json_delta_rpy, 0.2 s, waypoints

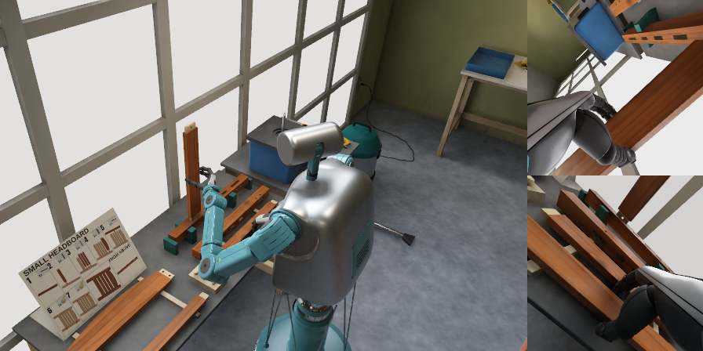R 355 -152 31, -1 0 -100, 100 -1 -1, 57, tips 15 11 124, 21 83 126, 4 83 125. L 635 -20 323, 100 -1 0, 1 100 0, 64, tips 15 -7 125, 21 -86 125, 4 -86 125. Base. Camera -385 1175 1474, 40 -70 -59, -84 -53 6

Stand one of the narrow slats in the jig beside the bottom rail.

{"right": {"position": {"x": -0.1, "y": 0.1, "z": 0.1}, "rotation": {"roll": 0.0, "pitch": -0.1, "yaw": 0.0}, "thumb": {"thumb_x": 0.2, "thumb_y": -0.2, "thumb_z": 0.0}, "index": {"index_x": 0.0, "index_y": 0.2, "index_z": 0.0}, "middle": {"middle_x": 0.0, "middle_y": 0.4, "middle_z": 0.9}}, "left": {"position": {"x": -1.9, "y": -0.6, "z": -9.9}, "rotation": {"roll": 0.1, "pitch": -0.2, "yaw": 0.2}, "grip": 0.51, "thumb": {"thumb_x": 0.6, "thumb_y": -39.0, "thumb_z": -8.0}, "index": {"index_x": -1.3, "index_y": 25.4, "index_z": -3.8}, "middle": {"middle_x": 0.0, "middle_y": 14.4, "middle_z": -2.6}}, "base": {"forward": 0.1, "left": 0.0, "turn_left": 0.0}}
